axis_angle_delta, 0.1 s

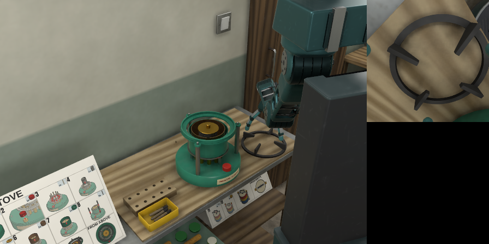R 573 -188 84, 0 1 -100, -68 73 1, 148, tips 0 -89 150, 77 45 150, -76 44 150. Base. Camera -667 501 1008, 82 -20 -54, -26 -97 -3

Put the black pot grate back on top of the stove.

position: 0.0 0.1 -0.8; rotation: -0.31 -0.73 -0.60 0.8; thumb: 0.0 0.0 0.0; index: 0.0 0.0 0.0; middle: 0.0 0.0 0.0
base: 0.0 0.0 0.0
